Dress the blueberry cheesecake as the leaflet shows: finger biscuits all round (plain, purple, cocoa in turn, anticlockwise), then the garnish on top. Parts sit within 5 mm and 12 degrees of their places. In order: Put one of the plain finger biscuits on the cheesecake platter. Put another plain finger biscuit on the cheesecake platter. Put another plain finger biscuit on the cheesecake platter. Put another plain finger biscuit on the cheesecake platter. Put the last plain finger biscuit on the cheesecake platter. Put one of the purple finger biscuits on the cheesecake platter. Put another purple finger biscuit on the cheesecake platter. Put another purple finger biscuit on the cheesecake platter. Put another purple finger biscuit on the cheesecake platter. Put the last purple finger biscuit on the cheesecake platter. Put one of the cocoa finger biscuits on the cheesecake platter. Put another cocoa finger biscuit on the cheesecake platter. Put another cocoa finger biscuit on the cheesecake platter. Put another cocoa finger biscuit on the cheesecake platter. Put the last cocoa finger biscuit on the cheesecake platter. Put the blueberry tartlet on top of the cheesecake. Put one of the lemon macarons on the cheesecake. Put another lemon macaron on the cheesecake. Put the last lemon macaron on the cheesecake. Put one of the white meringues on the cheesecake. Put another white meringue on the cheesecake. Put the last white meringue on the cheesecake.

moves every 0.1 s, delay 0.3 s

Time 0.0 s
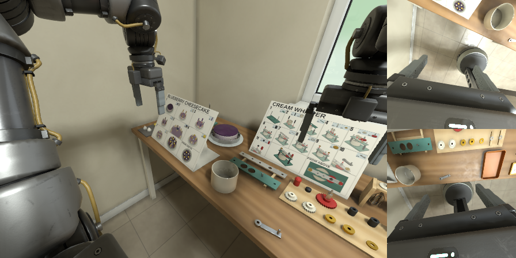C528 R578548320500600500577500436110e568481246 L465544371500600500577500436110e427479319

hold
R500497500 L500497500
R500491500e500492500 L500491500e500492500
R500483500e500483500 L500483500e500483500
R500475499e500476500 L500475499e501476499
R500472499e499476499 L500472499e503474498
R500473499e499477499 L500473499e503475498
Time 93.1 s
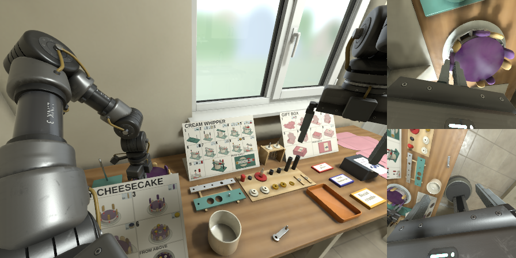C528 R578548320500600500577500436110e568481246 L449628364500600500512500599011e418506344

hold
hold
L500500500
hold
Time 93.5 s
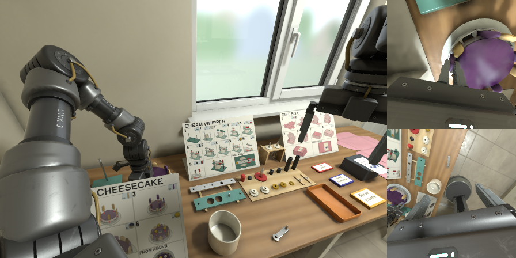C528 R578548320500600500577500436110e568481246 L449635364500600500512500599011e418514349

hold
L500500500500500500511
hold
hold
hold
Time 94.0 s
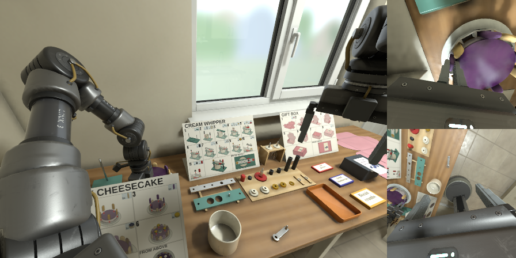C528 R578548320500600500577500436110e568481246 L449636364500600500512500599011e418514349

L501492500
L501479500
L492471501e493476481
L476472502500499500500e483478475
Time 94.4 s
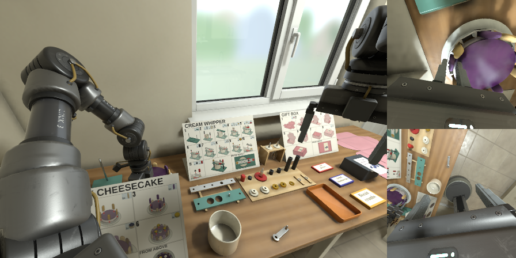C528 R578548320500600500577500436110e568481246 L449635364500600500512500599022e418513349

L460481502499498500500
L447491502499497500500
L441498501500496500500
L439501498500496500500
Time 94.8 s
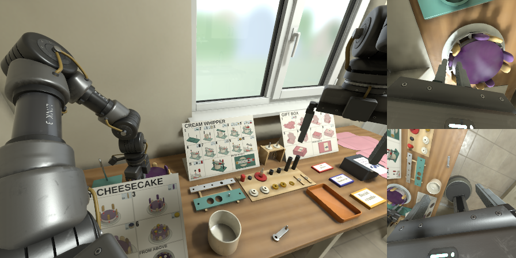C528 R578548320500600500577500436110e567481246 L443625365500600500512500599022e412505340

L440500495500496501500
L440499493500496501500e482495478
L440499491500495501500e485495479
L439500490500495500500e486497481
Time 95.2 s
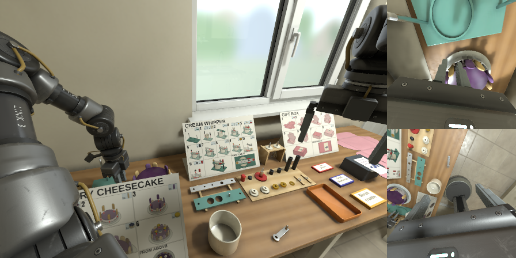C528 R578548320500600500577500436110e568481246 L421624365501600500506500600022e399505329

L440500489500496500500e486499482
L440499488500496501500
L441499487500496501500
L441500487500495501500
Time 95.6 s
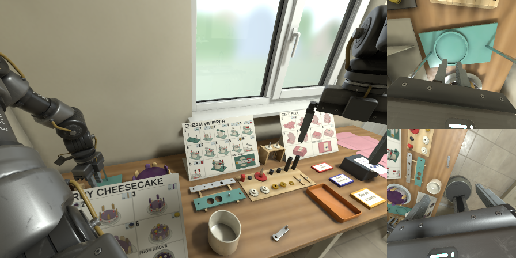C528 R578548320500600500577500436110e568481246 L397624361501600500500500600022e393504321

L441500487500495500500
L440500488500496500500
L440501488500496500500
L441504488500496501500
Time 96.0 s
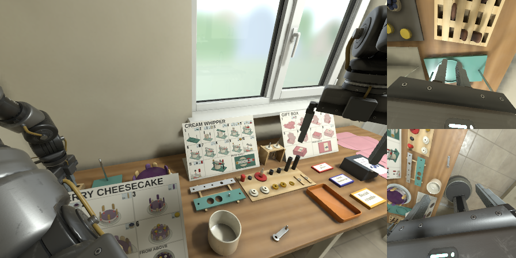C528 R578548320500600500577500436110e568481246 L373624356500600500494500600022e388506316

L448510490500496501500
L461517494
L477517497
L490510499
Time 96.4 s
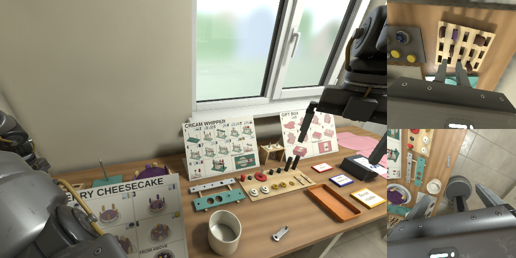C528 R578548320500600500577500436110e568481246 L350625351500600500489500599022e383512315

hold
hold
hold
hold
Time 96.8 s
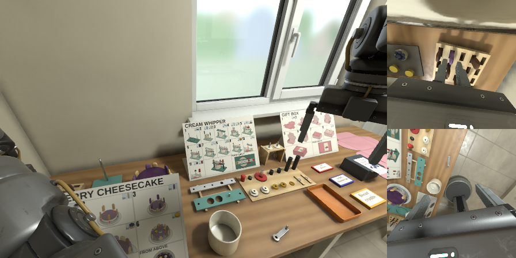C528 R578548320500600500577500436110e568481246 L341631350500600499487501599022e380518316

hold
L500507500
L500514499500499500500
L501517499
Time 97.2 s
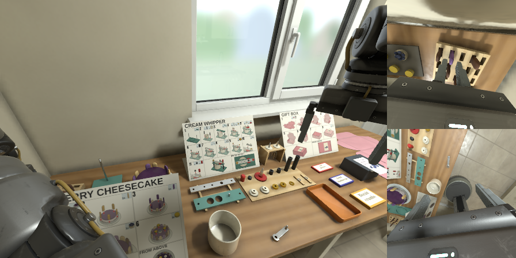C528 R578548320500600500577500436110e568481246 L341630350500600500487500599022e380518316

L500515500
L500510500
L500506500
hold
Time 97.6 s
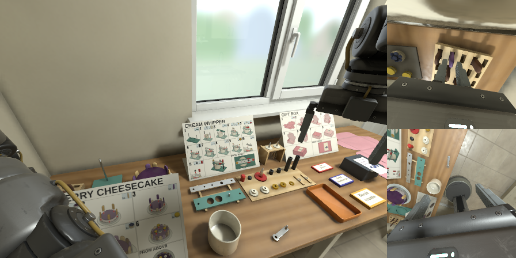C528 R578548320500600500577500436110e568481246 L341635350500600500486500599022e379522317

hold
hold
L500500500500500500488
hold
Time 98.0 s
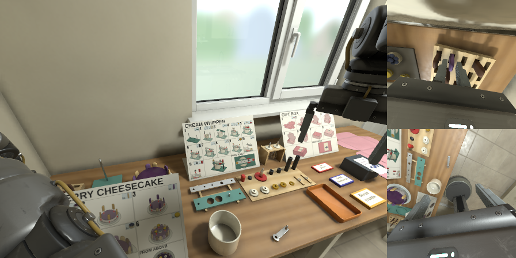C528 R578548320500600500577500436110e568481246 L341638350500600499486501599022e378523318

hold
hold
L501492499
L501479499
L500462500501499500500
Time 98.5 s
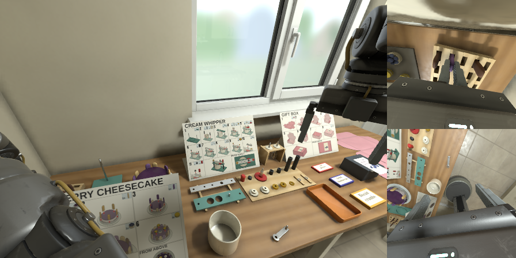C528 R578548320500600500577500436110e568481246 L341638350500600499486501599011e379523318

L501450500500496500500e510468486
L510449501500493500500
L527458504500490500500
L543472508500488500500
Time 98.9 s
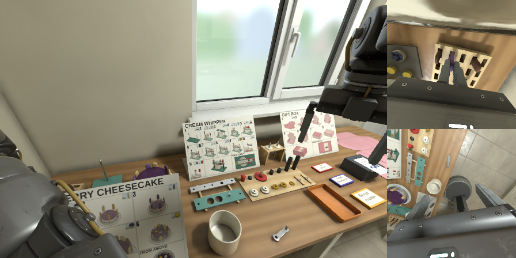C528 R578548320500600500577500436110e568481246 L341628350500600500486500599011e381514314

L552486511500488500500
L556495511500488499500
L558500511500487499500
L558500511500487499500
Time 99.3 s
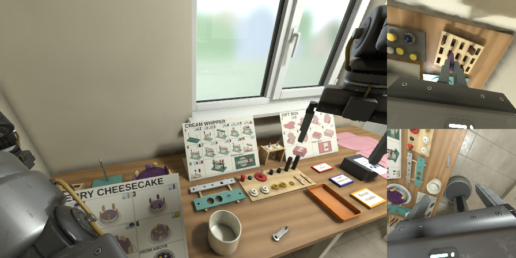C528 R578548320500600500577500436110e568481246 L353613352499600500472500596011e388502311

L558500511499488500500
L559499511499488500500
L558500511500488500500
L557500511500488499500
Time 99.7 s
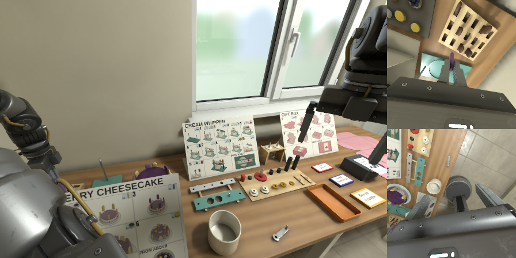C528 R578548320500600500577500436110e568481246 L376613357500600500456500590011e392498312

L557500511500487499500
L558500511500487499500
L558500511500487500500
L559500511500488500500
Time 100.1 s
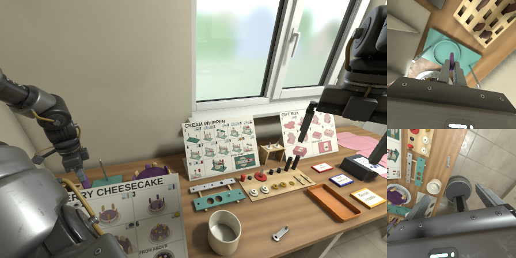C528 R578548320500600500577500436110e567481246 L396613361499600500443500582011e395497315

L558500511500488500500
L559500511501488499500
L557500511501487499500
L558499511500487499500
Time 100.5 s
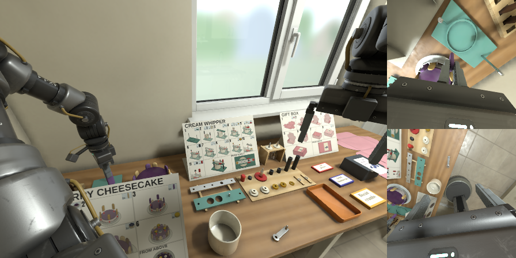C528 R578548320500600500577500436110e567481246 L418613365499600499430500571011e401498324

L558499511500488500500e539499526
L559500512500488500500
L559501512500488499500e537507525
L552504510500490499500e530512523
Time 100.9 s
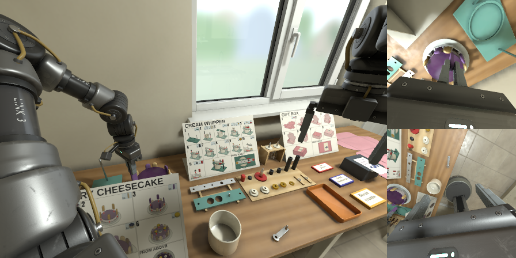C528 R578548320500600500577500436110e568481246 L444613371500600500417500556011e416500337

L540509508500494499500e521517521
L525511505e512516516
L512507502e503511509
hold
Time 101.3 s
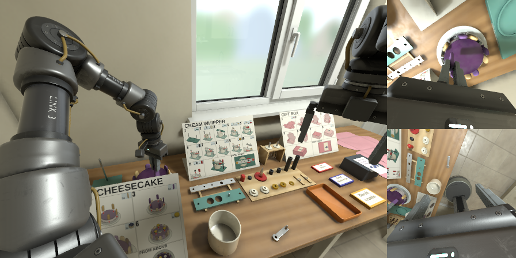C528 R578548320500600500577500436110e567481246 L464613375500600500410500545011e426502345

hold
hold
hold
hold
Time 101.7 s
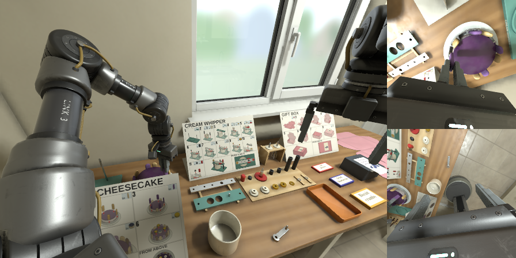C528 R578548320500600500577500436110e568481246 L471616376500600499410500543011e430506349

L500510500
L501521499
L500530499
L500533500
L500531500
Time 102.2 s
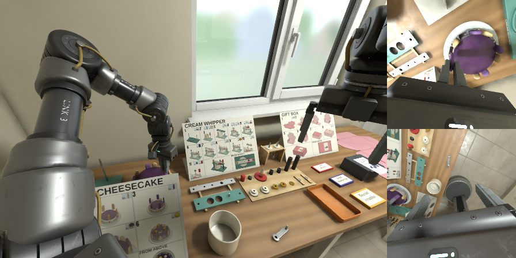C528 R578548320500600500577500436110e568481246 L471618376500600500410500543011e431508351

L500525500
L500518500
L500513500
hold
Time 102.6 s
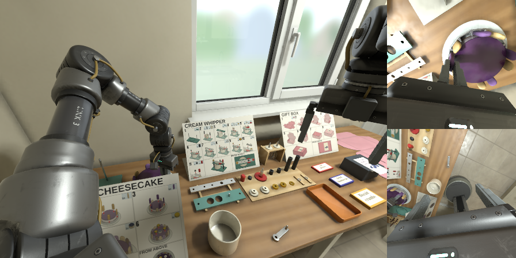C528 R578548320500600500577500436110e568481246 L471631376500600499410500543011e434516356

L500503500
L500500500
hold
hold
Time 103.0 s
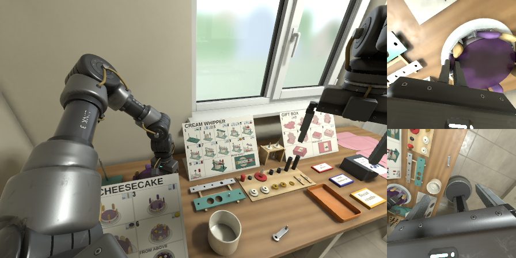C528 R578548320500600500577500436110e568481246 L471635376500600499410500543011e434518357

hold
L500500500500500500511
hold
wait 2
L500497499
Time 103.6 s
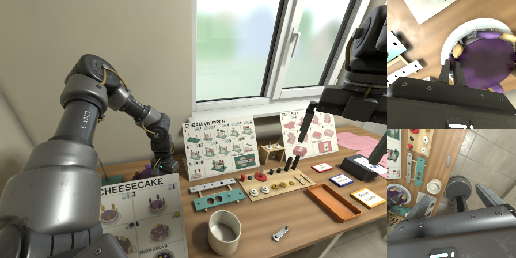C528 R578548320500600500577500436110e568481246 L471636376500600500410500543013e434518357

L500486499
L498474500
L485470499501503500500
L468476498500506501500
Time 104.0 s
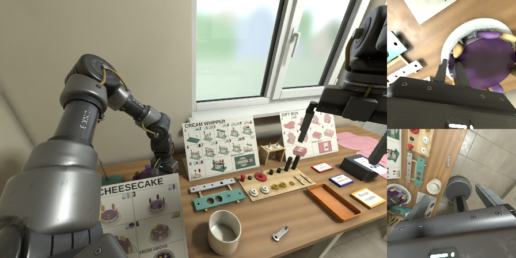C528 R578548320500600500577500436110e568481246 L471634376500600500410500543022e434517356

L452486497500511500500
L443495498500514500500
L439500498500516500500
L439501497500517501500
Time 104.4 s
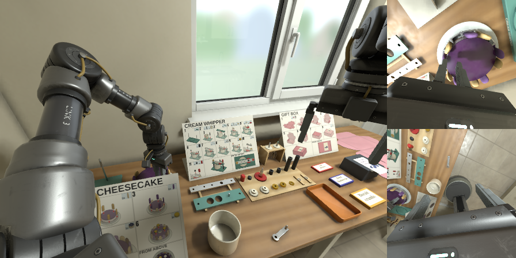C528 R578548320500600500577500436110e567481246 L460624376500600500413500550022e422511350

L440500497500517501500
L440500497500517501500e472496475
L439500498500516501500
L438500498500516501500
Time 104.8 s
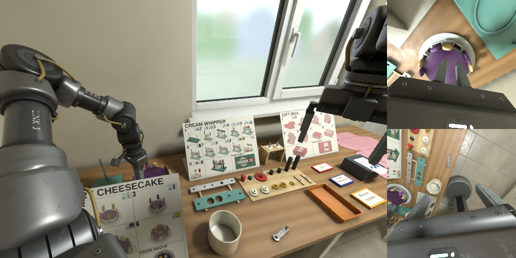C528 R578548320500600500577500436110e568481246 L436624374501600500427500568022e404513340

L439499497500517501500
L439499497500517501500
L438499497500517500500
L439500498500517500500
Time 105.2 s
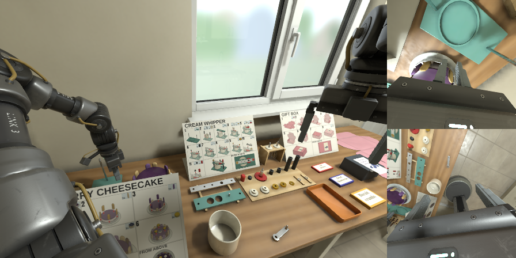C528 R578548320500600500577500436110e568481246 L412624373500600500444500583022e396511330

L438500498500517500500
L439500497500517501500
L439502497500516501500
L442507497500515501500
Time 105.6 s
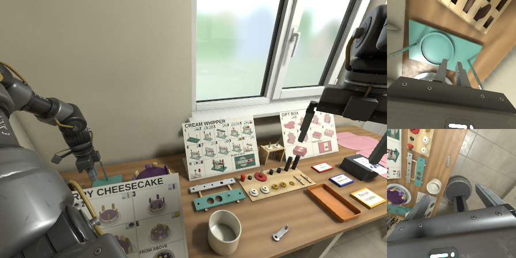C528 R578548320500600500577500436110e568481246 L391624372501600500462500592022e392510326

L454514498500511500500
L469519499500507500500
L485514500
L495506500501501501500
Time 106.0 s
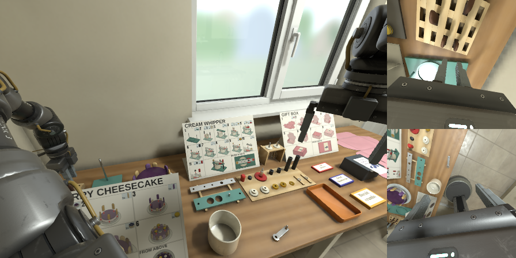C528 R578548320500600500577500436110e568481246 L367626371500600500482500598022e389513325

hold
hold
hold
hold
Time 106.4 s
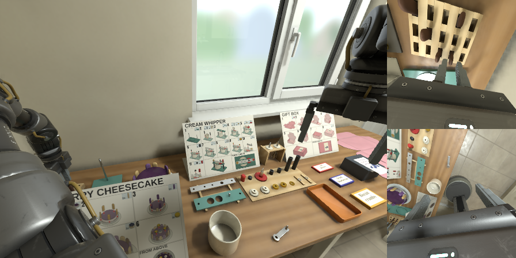C528 R578548320500600500577500436110e568481246 L362631371500600500487500599022e387518327

L501507500
L501514499
L501517499
L500514500
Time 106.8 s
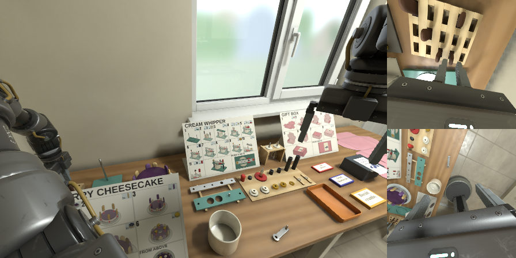C528 R578548320500600500577500436110e568481246 L362631371500600500486500599022e387518327

L500509501
L500505500
L500501500500501500500
hold
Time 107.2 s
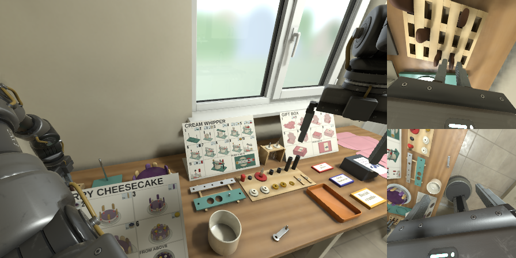C528 R578548320500600500577500436110e568481246 L362637371500600500486500599022e386522328

hold
L500500500500500500488
hold
hold
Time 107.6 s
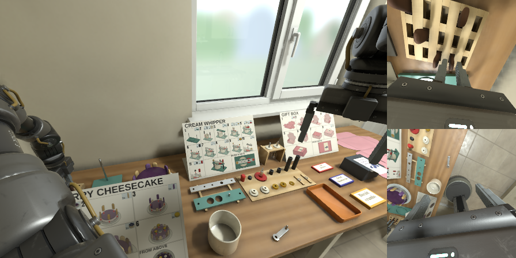C528 R578548320500600500577500436110e568481246 L362637371500600500487500599022e386523329

L501500499
L501498499
L500487499
L500473500500501500500
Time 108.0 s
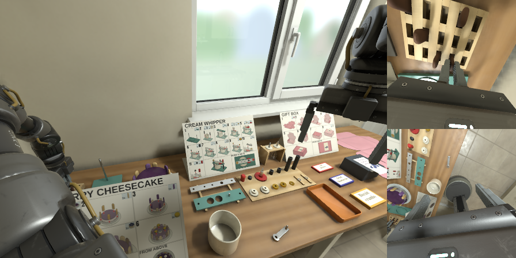C528 R578548320500600500577500436110e568481246 L362637371500600500487500599011e386523329

L500458500500506500500
L503450500500512500500
L516452501500516500500
L532462502499518500500
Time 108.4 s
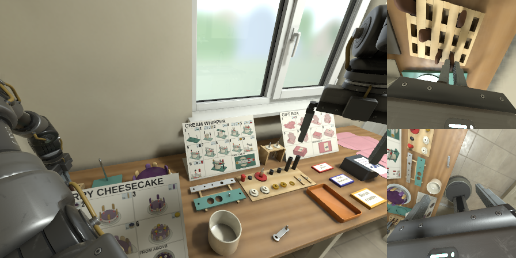C528 R578548320500600500577500436110e568481246 L362631371500600500488500599011e387519327

L546477503499518500500
L553489505500518500500
L557497507500517499500
L556499509500515499500
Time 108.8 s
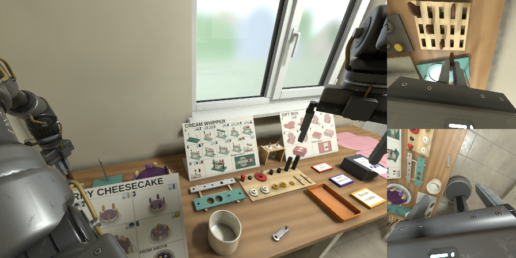C528 R578548320500600500577500436110e567481246 L372613372499600500513500599011e397503325

L556500511500509499500
L556500513500504500500
L556500514
L555500516
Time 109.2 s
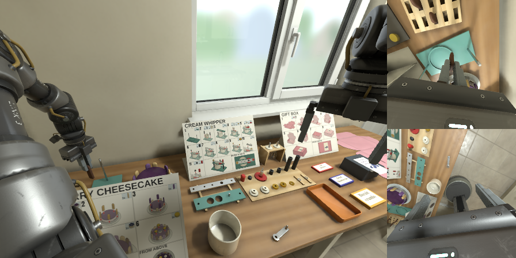C528 R578548320500600500577500436110e567481246 L392612375500600500532500595011e403498327

L555500518
L554500519
L553499522
L553499523e519510520
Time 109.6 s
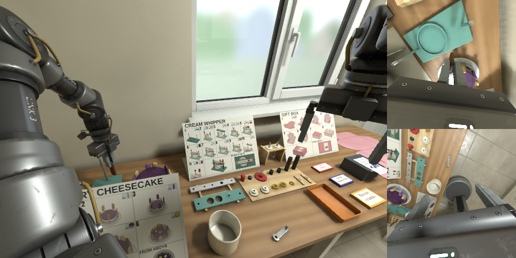C528 R578548320500600500577500436110e567481246 L414612381499600500533500594011e412497333

L552499525e521512521
L551500526e522515522
L550501528e528516523
L548503528e527518522
